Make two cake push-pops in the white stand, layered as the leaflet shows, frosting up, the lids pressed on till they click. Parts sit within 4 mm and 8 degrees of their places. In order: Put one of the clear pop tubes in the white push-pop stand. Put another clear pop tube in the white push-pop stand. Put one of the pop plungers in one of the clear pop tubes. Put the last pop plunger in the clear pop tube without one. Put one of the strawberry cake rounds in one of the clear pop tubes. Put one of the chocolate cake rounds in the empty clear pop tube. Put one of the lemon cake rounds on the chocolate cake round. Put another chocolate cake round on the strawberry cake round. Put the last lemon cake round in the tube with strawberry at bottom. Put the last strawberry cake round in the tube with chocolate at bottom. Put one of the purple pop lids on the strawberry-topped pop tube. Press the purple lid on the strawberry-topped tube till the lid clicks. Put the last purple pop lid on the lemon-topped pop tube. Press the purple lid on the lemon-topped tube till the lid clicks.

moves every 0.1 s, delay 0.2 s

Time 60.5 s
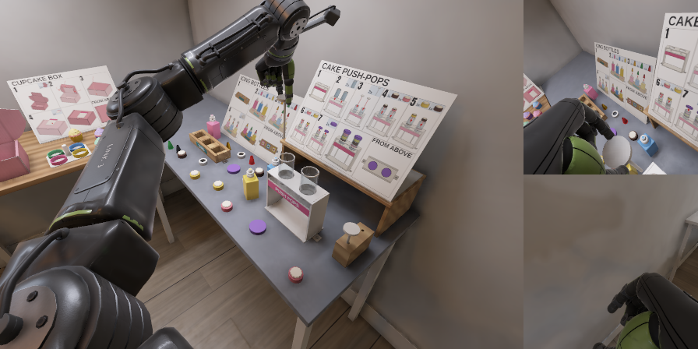C538 R665591249523579557593500463026t515518624i515575626m506543574r490540566l479539559e610567157 L512560413517598505531500405022t516479625i515429625m506455563r490457556l478459551e450543348 E542538

L499517500
L499505499
hold
Lt500486497
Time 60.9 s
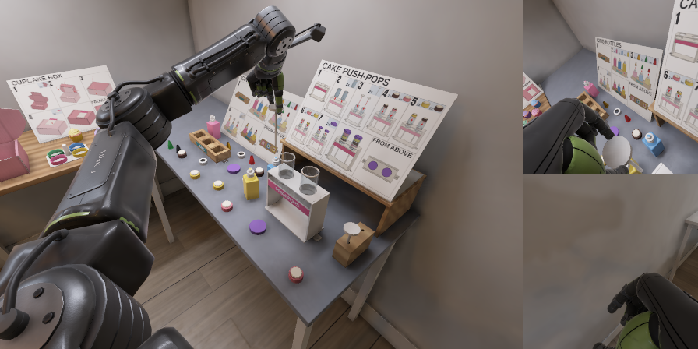C538 R665591249523579557593500463026t515518624i515575626m506543574r490540566l479539559e610567157 L509567414517598506531500405022t516479625i515429625m506455563r490457556l478459551e447547348 E542538

hold
hold
L508501492500500501500
L517505484500500502500
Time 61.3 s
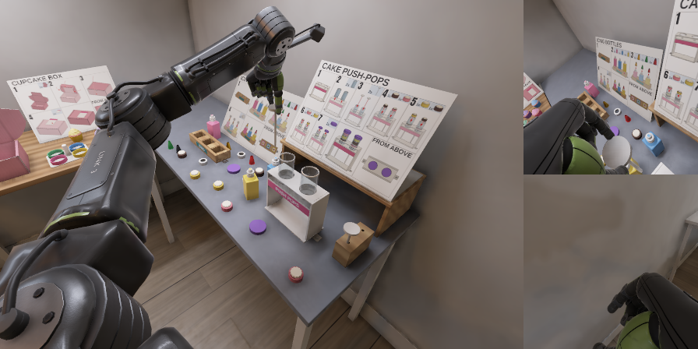C538 R665591249523579557593500463026t515518624i515575626m506543574r490540566l479539559e610567157 L509567414517598506531500405022t515479625i515429625m506455563r490457556l478459551e447547348 E542538

L521514481501500503500
L520523482
L511533489500501501500
L502538496e495512500
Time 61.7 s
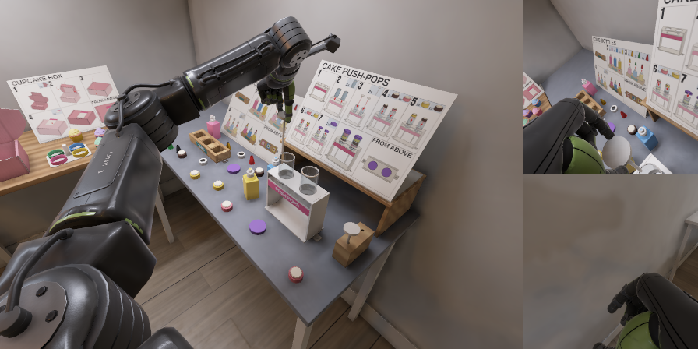C538 R665591249523579557593500463026t515518624i515575626m506543574r490540566l479539559e610567157 L518574407514599507531502405022t515479625i515429625m506455563r490457556l478459551e450549349 E542538

L498535499
L498528499
L498521500
L499514500
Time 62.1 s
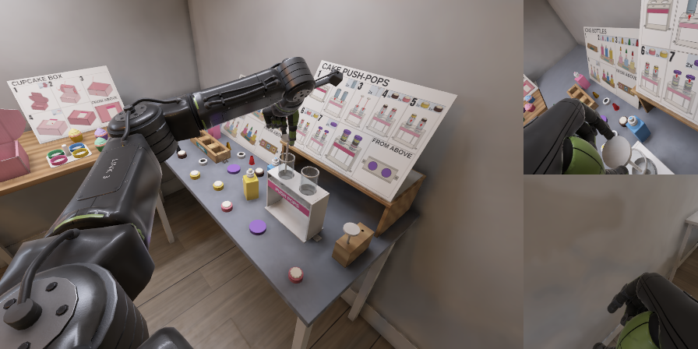C538 R665591249523579557593500463026t515518624i515575626m506543574r490540566l479539559e610567157 L518589405513599506530502405022t515479625i515429625m506455563r490457556l478459551e448555349 E542538

L500511499
L500510499
L499510499
L499510499
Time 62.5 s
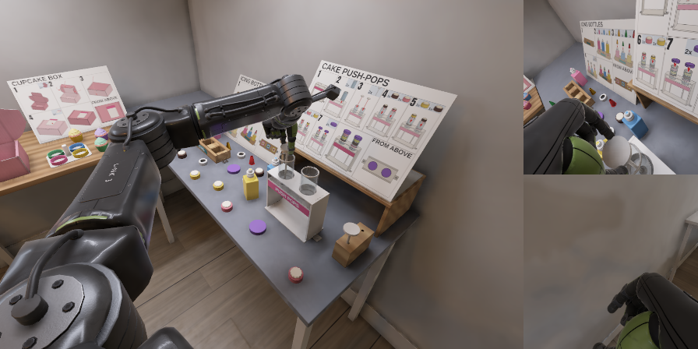C538 R665591249523579557593500463026t515518624i515575626m506543574r490540566l479539559e610567157 L518595406513599506530502405022t515479625i515429625m506455563r490457556l478459551e448557349 E542538

L499510500
L499508500
L499504499
L499501499
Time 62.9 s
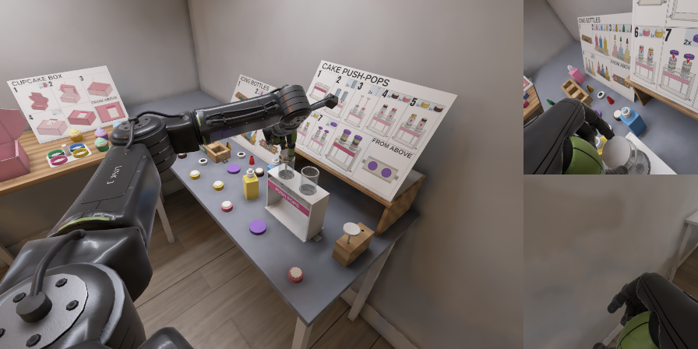C538 R665591249523579557593500463026t515518624i515575626m506543574r490540566l479539559e610567157 L518600406513599506530502405022t515479625i515429625m506455563r490457556l478459551e448559349 E542538

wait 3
Lt501493499i501507499
Lt499500500i500501500
Lt500502500i500498500
Lt500504500i500496500
Lt500508500i500491500m500501503r500501502l500501501
Lt500508500m500501507r500504504l500502505
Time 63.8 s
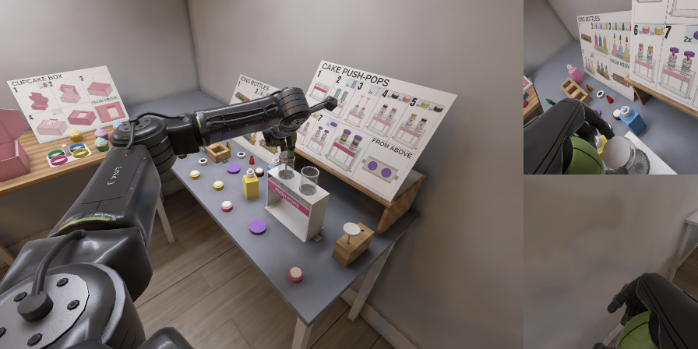C538 R665591249523579557593500463026t515518624i515575626m506543574r490540566l479539559e610567157 L518600406513599506530502405025t515481625i515427626m506455563r490457556l478459551e447559349 E542538

Lt500505500i500495500m500502507r500501505
Lm500501507r500501503
Lt501499500m500500505r500500506
Lm500499504l501500502
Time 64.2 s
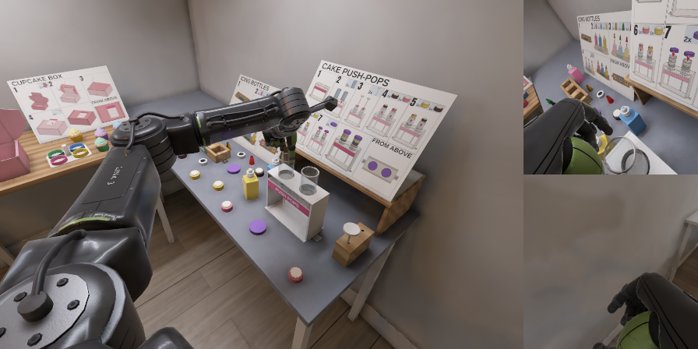C538 R665591249523579557593500463026t515518624i515575626m506543574r490540566l479539559e610567157 L518600406513599506530502405035t515488625i515419626m506457569r490459560l478461555e447559349 E542538

Lr500501505
hold
Ll500500502
hold
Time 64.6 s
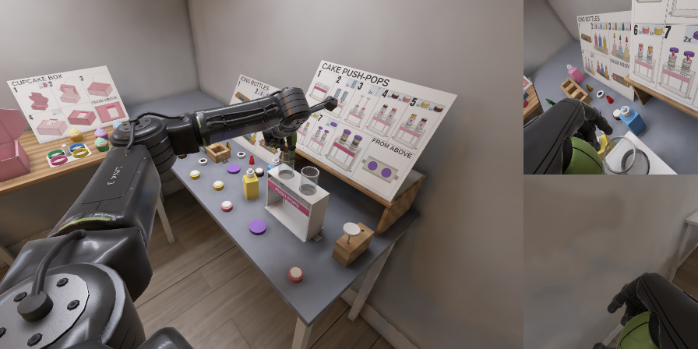C538 R665591249523579557593500463026t515518624i515575626m506543574r490540566l479539559e610567157 L518600406513599506530502405035t515487625i515419626m506456574r490460566l479461557e447559349 E542538

Ll500500502
L499492497t500505500i500496500
L500480492
L503477481
L506485465e498493500
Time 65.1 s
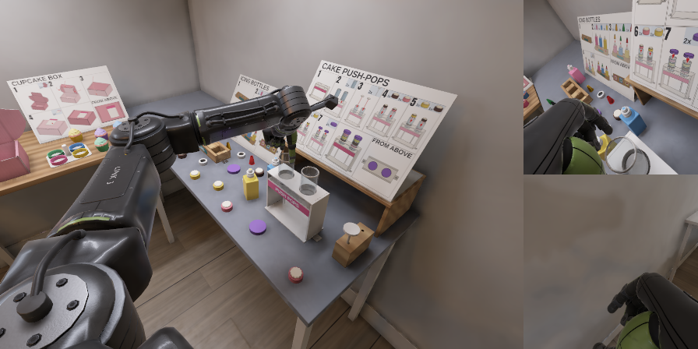C538 R665591249523579557593500463026t515518624i515575626m506543574r490540566l479539559e610567157 L518597404514599506530502405039t515490625i515416626m506456574r490460566l479461559e447558349 E542538

L508494454e498496500
L509500450500499499500e500500500
L511504450e505503501
L514505451e513501503
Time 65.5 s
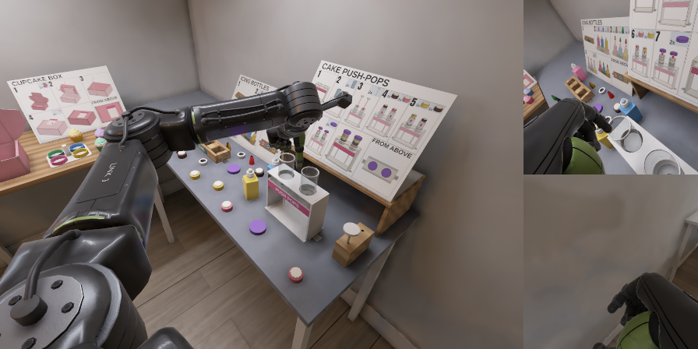C538 R665591249523579557593500463026t515518624i515575626m506543574r490540566l479539559e610567157 L522593387514599507531502405041t515492625i515415626m506456574r490460566l479461560e446556349 E542538

L520505454499500500500
L527505458499500499500e531498504
Re500499500 L534506463e538488503
L539507469e545481500
